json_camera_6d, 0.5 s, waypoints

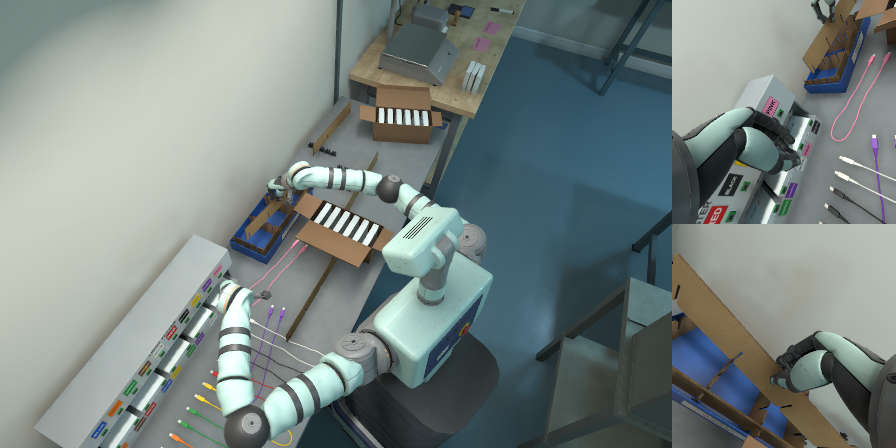R -210 -89 1514, -8 56 82, -86 -45 23, 0, tips 13 34 105, 20 45 105, 6 45 106. L -289 216 1219, -3 58 82, 57 68 -46, 13, tips 13 -27 105, 20 -53 105, 6 -53 106. Base. Camera 1348, 3 -58 -81
{"right": {"position": [-0.210, -0.089, 1.514], "rotation": [-0.500, 0.693, -0.518, -0.862, -0.452, 0.228], "gripper": 0.000, "thumb": [0.013, 0.034, 0.105], "index": [0.020, 0.045, 0.105], "middle": [0.006, 0.045, 0.106]}, "left": {"position": [-0.289, 0.216, 1.219], "rotation": [0.822, -0.452, 0.347, 0.569, 0.681, -0.461], "gripper": 0.013, "thumb": [0.013, -0.027, 0.105], "index": [0.020, -0.053, 0.105], "middle": [0.006, -0.053, 0.106]}, "base": [0.000, 0.000, 0.000]}

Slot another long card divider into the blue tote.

{"right": {"position": [-0.210, -0.078, 1.531], "rotation": [-0.500, 0.692, -0.521, -0.862, -0.454, 0.225], "gripper": 0.000, "thumb": [0.012, 0.043, 0.102], "index": [0.019, 0.041, 0.104], "middle": [0.005, 0.041, 0.105]}, "left": {"position": [-0.289, 0.216, 1.219], "rotation": [0.822, -0.451, 0.348, 0.569, 0.681, -0.461], "gripper": 0.014, "thumb": [0.013, -0.026, 0.105], "index": [0.020, -0.053, 0.105], "middle": [0.006, -0.053, 0.106]}, "base": [0.000, 0.000, 0.000]}
